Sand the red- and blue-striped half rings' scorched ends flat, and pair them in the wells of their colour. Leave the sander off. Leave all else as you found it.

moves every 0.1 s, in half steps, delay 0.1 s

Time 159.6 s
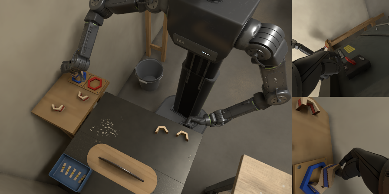C560 R390721421491587549401495491000t513530604i514547605m506538553r491535547l482535543e444651464 L548761346434526430572500431000t528435579i524408602m504467553r492469549l481469546e637687363

hold
hold
hold
hold
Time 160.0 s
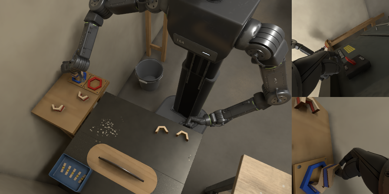C560 R390722421492586550400495492000t513530604i514547605m506538553r491535547l482535543e444651464 L548761346434526430572500431000t528435579i524408602m504467553r492469549l481469546e637687363

hold
hold
R504498500
hold
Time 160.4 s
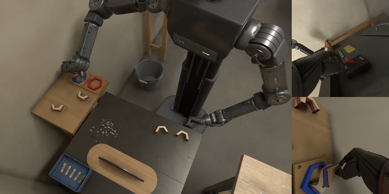C560 R390722421492586550400495492000t513530604i514547605m506538553r491535547l482535543e444651464 L548761346434526430572500431000t528435579i524408602m504467553r492469549l481469546e637687363

hold
hold
hold
hold
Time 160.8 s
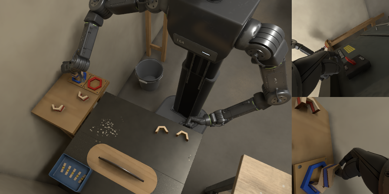C560 R390722421492586550400495492000t513530604i514547605m506538553r491535547l482535543e444651464 L548761346434526430572500431000t528435579i524408602m504467553r492469549l481469546e637687363

R502506502500504498500e495494492
R502514502500508496500e493498485
R500522504500508496500e493500483
R502526504
